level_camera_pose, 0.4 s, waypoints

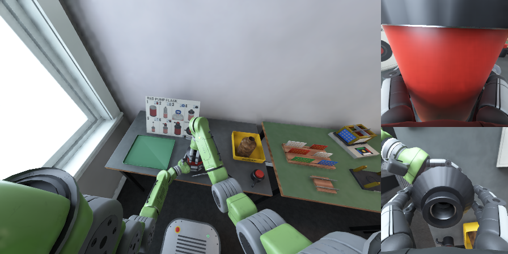R 38 703 406, -1 100 0, 28 0 96, 116, tips 19 -68 147, 18 64 148, -18 64 148, -18 -68 147. L 50 796 413, 81 11 58, 58 -1 -81, 97, tips 18 58 147, 18 -55 147, -18 -56 147, -18 55 147. Base. Camera 854, 0 75 66, 100 0 0
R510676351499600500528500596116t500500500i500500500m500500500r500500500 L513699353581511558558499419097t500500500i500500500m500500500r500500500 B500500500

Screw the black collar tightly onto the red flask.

R509672351499600500528500596126t500495500i500509500m500509499r500495500 L512699353580512559559500420082t500469500i500550492m500552492r500449493
